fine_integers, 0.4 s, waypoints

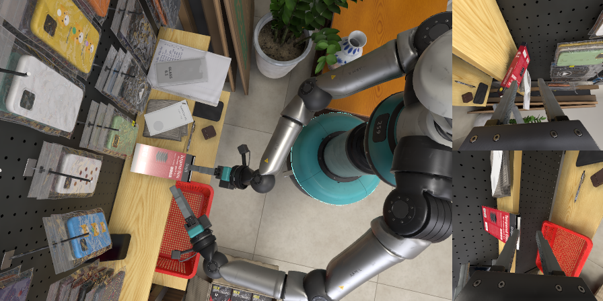R 498 172 -11, 85 1 -53, -53 -1 -85, 37. L 536 251 77, 67 -72 -18, 13 -12 98, 44. Camera 391 213 1002, 3 -12 -99, -98 -22 -1
49830,17202,-1123,-16217,15967,-8813,3692,53551,25134,7709,16526,6622,5434,4401

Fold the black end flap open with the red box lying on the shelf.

49852,17214,-1159,-16221,15975,-8806,3690,58532,20356,7405,17281,7164,5487,4401
